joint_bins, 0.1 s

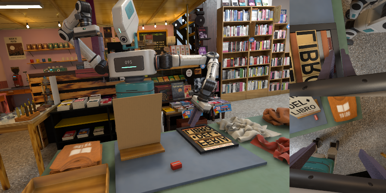R joints 155 34 -114 99 -37 99 -122, 338 -156 483, 0 0 -100, 0 -100 0, 128. L joints 89 104 -120 119 99 -65 -57, 218 386 48, -13 -36 -92, -89 -38 27, 19. Torso joints 393. Base. Camera 1127 298 423, -96 -20 -20, -19 98 -8

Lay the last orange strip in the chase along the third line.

128 127 128 127 128 128 128 255 128 126 127 126 129 129 127 38 128 128 128 128
